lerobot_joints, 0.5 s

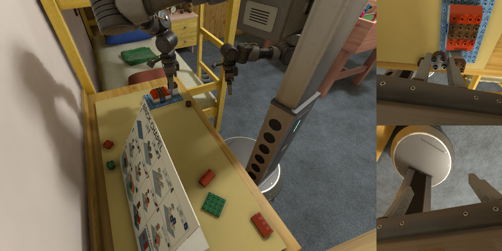R joints -2 -4 -53 97 -9 -110 20, 230 16 21, -11 -14 -98, 67 -74 3, 110. L joints 69 58 -104 125 -68 -27 39, 336 353 128, 1 0 -100, 91 -41 0, 30. Torso joints 857. Base. Camera -339 788 665, 54 -43 -72, -64 -77 -1
{"right_j1.pos": -1.7, "right_j2.pos": -3.9, "right_j3.pos": -53.2, "right_j4.pos": 97.2, "right_j5.pos": -9.2, "right_j6.pos": -109.9, "right_j7.pos": 20.3, "right_grip.pos": 100, "left_j1.pos": 69.2, "left_j2.pos": 58.2, "left_j3.pos": -104.5, "left_j4.pos": 124.9, "left_j5.pos": -68.5, "left_j6.pos": -27.3, "left_j7.pos": 38.8, "left_grip.pos": 27, "t1.pos": 856.6, "forward.pos": 0.0, "left.pos": 0.0, "turn_left.pos": 0.0}

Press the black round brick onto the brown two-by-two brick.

{"right_j1.pos": -1.7, "right_j2.pos": -3.9, "right_j3.pos": -53.3, "right_j4.pos": 97.2, "right_j5.pos": -9.2, "right_j6.pos": -109.9, "right_j7.pos": 20.4, "right_grip.pos": 100, "left_j1.pos": 70.4, "left_j2.pos": 48.6, "left_j3.pos": -103.5, "left_j4.pos": 119.2, "left_j5.pos": -70.9, "left_j6.pos": -25.0, "left_j7.pos": 34.5, "left_grip.pos": 0, "t1.pos": 856.7, "forward.pos": 0.0, "left.pos": 0.0, "turn_left.pos": 0.0}
